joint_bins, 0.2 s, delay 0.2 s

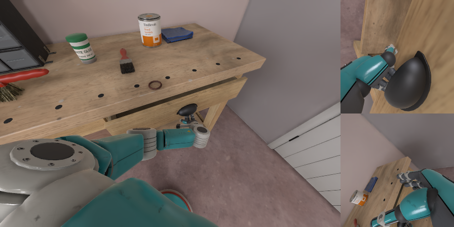R joints 34 68 12 128 -90 53 -65, 334 -157 1202, 30 95 7, 91 -26 -31, 63, tips 10 -8 81, 14 69 82, 3 70 83, -8 70 80, -19 69 68. L joints 39 13 -64 68 -29 -81 -80, 433 153 830, 77 61 20, -16 -13 98, 0, tips 35 -58 48, 13 -22 66, 4 -25 70, -8 -28 72, -17 -37 71. Torso joints 363. Camera 106 41 1247, 52 33 -79, 53 -85 0

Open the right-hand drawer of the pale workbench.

128 128 127 128 128 128 128 255 128 128 128 128 128 128 128 128 128 128 128 128 128 128 128 121 110 120 128 118 110 131 0 128 128 128 128 128 127 128 128 128 128 128 128 129 129 127 128
